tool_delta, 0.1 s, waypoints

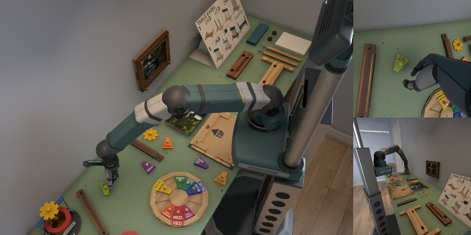R -318 1344 647, -1 80 -60, 3 60 80, 2, tips 21 34 124, 18 59 108, 6 44 74. Base. Camera 1424, -3 80 60, 100 3 0

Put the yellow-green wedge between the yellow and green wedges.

R544522505500501499499t500500500i500500500m500500500 B500500500
